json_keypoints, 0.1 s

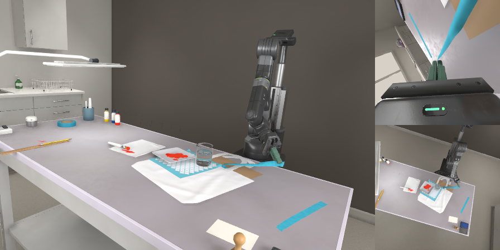R 396 221 75, 53 65 -54, -48 -30 -83, 2. Camera 1458 490 450, -79 -57 -23, -59 80 7
{"arm": {"points": [332.5, 142.6, 139.7, 401.1, 224.3, 83.7, 390.8, 217.8, 65.9]}}

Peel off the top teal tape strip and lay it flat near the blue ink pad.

{"arm": {"points": [338.9, 125.0, 169.7, 406.3, 213.0, 122.7, 398.4, 207.5, 105.1]}}
